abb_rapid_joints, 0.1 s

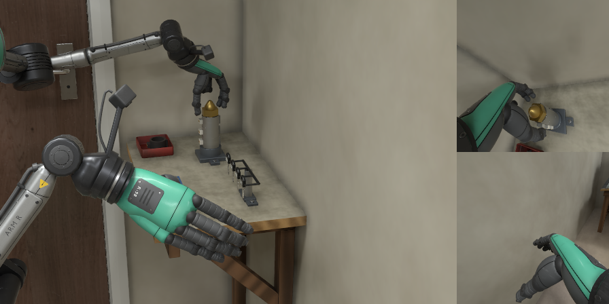R joints 7 23 4 141 11 -82 89, 493 -243 248, 65 50 -57, 58 -81 -5, 96, tips 15 -12 123, 21 106 124, 4 106 125, -13 107 122, -28 104 102. L joints 32 62 -12 82 39 -73 40, 541 568 139, 1 1 -100, -76 -65 -1, 67, tips 15 -5 124, 24 -88 125, 6 -88 125, -10 -40 66, -22 -39 60. Torso joints 271. Base. Camera 432 -1109 692, 9 92 -37, 100 -9 0
T_ROB_R: MoveAbsJ [7.3,23.1,4.0,140.7,10.5,-82.0,88.9], vmax, fine, tool0;
T_ROB_R: g_MoveTo 96.0;
T_ROB_R: Set_thumb [14.9,-12.0,123.1];
T_ROB_R: Set_index [21.1,105.7,124.2];
T_ROB_R: Set_middle [3.9,106.3,125.3];
T_ROB_R: Set_ring [-12.5,106.7,121.6];
T_ROB_R: Set_little [-28.1,104.4,102.2];
T_ROB_L: MoveAbsJ [32.4,62.1,-12.3,82.1,38.8,-73.0,40.0], vmax, fine, tool0;
T_ROB_L: g_MoveTo 67.4;
T_ROB_L: Set_thumb [15.1,-5.4,124.2];
T_ROB_L: Set_index [24.2,-87.8,125.4];
T_ROB_L: Set_middle [5.9,-88.0,125.0];
T_ROB_L: Set_ring [-10.2,-40.5,65.9];
T_ROB_L: Set_little [-21.8,-38.7,59.6];
Set_torso [270.7];
Set_base [0.0,0.0,0.0];

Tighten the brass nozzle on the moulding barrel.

T_ROB_R: MoveAbsJ [7.2,23.1,4.1,140.8,10.5,-82.0,88.9], vmax, fine, tool0;
T_ROB_L: MoveAbsJ [33.2,63.3,-10.3,84.1,40.3,-76.1,41.4], vmax, fine, tool0;
T_ROB_L: g_MoveTo 67.6;
T_ROB_L: Set_thumb [14.9,-5.6,124.2];
T_ROB_L: Set_index [24.2,-88.0,125.4];
T_ROB_L: Set_middle [6.7,-88.0,125.0];
T_ROB_L: Set_ring [-10.3,-40.6,66.0];
T_ROB_L: Set_little [-21.5,-38.7,59.7];
